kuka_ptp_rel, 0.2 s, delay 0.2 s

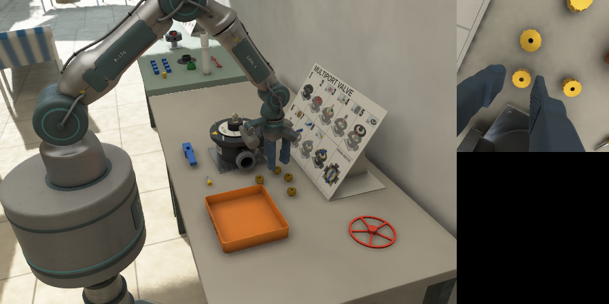R joints -8 48 99 0 33 -106, 594 80 38, 0 0 -100, -91 -41 0, 38. Torso joints 259. Base. Camera 311 -936 749, 12 84 -53, 98 -17 -5

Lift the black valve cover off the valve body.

PTP_REL {A1 -1.96, A2 -4.76, A3 1.32, A4 -0.06, A5 3.34, A6 13.03}
GRIP(63.7)
